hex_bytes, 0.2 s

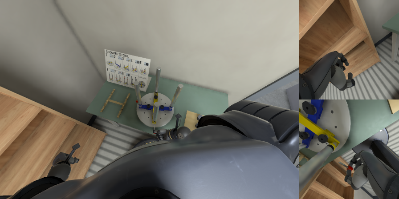R 20 690 118, -96 26 10, 26 97 -2, 1, tips 17 35 105, 18 58 108, 7 45 63, -10 43 56, -22 42 51. L -456 688 -27, 0 100 0, 94 0 -34, 14, tips 17 -27 106, 17 -67 108, 6 -44 74, -10 -40 66, -21 -39 60. Base. Head -20 62. Camera 821, 0 88 47, 100 0 0

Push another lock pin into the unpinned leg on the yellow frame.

84B7FE808800800800FFF800800800800800800800800800800800800800800800800800800800800800DB5800800800800800800800800800800800800800800800800800800800800
